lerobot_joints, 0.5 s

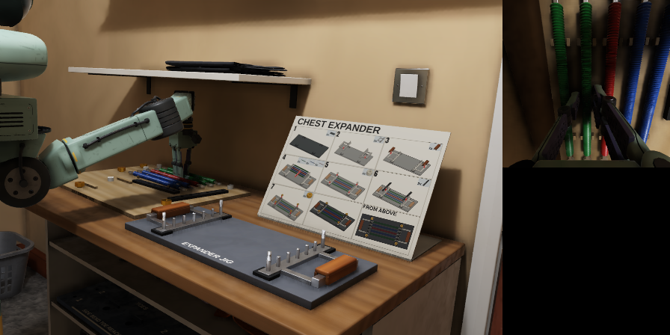R joints 15 111 -98 61 -68 93 139, 838 179 33, 0 0 -100, -100 6 0, 22. Torso joints 557. Base. Camera -177 -998 354, 75 64 -19, 66 -75 5
{"j1.pos": 14.9, "j2.pos": 110.6, "j3.pos": -98.4, "j4.pos": 61.2, "j5.pos": -67.9, "j6.pos": 92.9, "j7.pos": 138.7, "grip.pos": 19, "t1.pos": 556.9, "forward.pos": 0.0, "left.pos": 0.0, "turn_left.pos": 0.0}

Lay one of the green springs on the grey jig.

{"j1.pos": 14.8, "j2.pos": 110.7, "j3.pos": -98.4, "j4.pos": 61.1, "j5.pos": -67.9, "j6.pos": 93.0, "j7.pos": 138.7, "grip.pos": 6, "t1.pos": 556.9, "forward.pos": 0.0, "left.pos": 0.0, "turn_left.pos": 0.0}
